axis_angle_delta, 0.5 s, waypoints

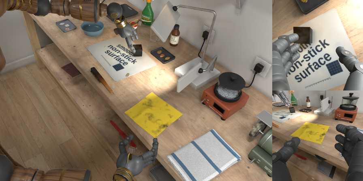R 665 20 1021, 27 95 -14, 96 -26 7, 75, tips 0 -47 145, 23 46 147, 0 46 147, -23 46 147. L 540 651 994, 39 18 -90, 20 -97 -11, 78, tips 0 49 145, 23 -47 147, 0 -47 147, -23 -47 147. Camera 682 -499 1820, -7 70 -72, 99 14 4

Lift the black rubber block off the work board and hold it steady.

right position: -0.2 1.5 -0.6; rotation: 0.62 0.40 -0.68 7.1; gripper: 7.6; thumb: 0.0 0.0 0.0; index: 0.0 0.2 0.0; middle: 0.0 0.2 0.0; ring: 0.0 0.2 0.0
left position: -0.8 5.3 -0.3; rotation: -0.87 0.36 0.34 8.2; gripper: 7.8; thumb: 0.0 0.0 0.0; index: 0.0 0.0 0.0; middle: 0.0 0.0 0.0; ring: 0.0 0.0 0.0
